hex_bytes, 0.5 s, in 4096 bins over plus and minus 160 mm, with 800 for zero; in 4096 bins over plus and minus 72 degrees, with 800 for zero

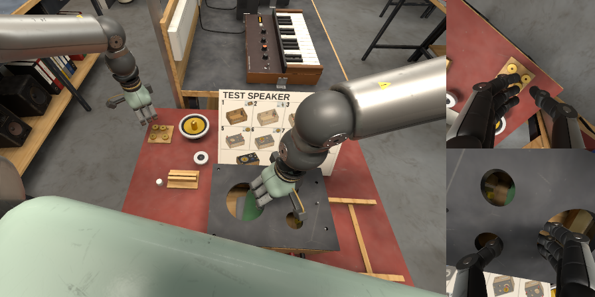R 135 513 176, 0 100 0, -95 0 -30, 46, tips 0 -34 144, 23 38 146, 0 30 147, -23 34 146. L -288 564 493, -1 100 -1, -54 0 84, 16, tips 0 24 145, 23 -10 146, 0 -9 146, -23 -8 146. Base. Camera 1474, 0 85 53, 100 0 0

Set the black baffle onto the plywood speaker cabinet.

7FE801833800800800C02800800800800800800800800800800800800800800800800800800E23800800800800800800800800800800800800800800800
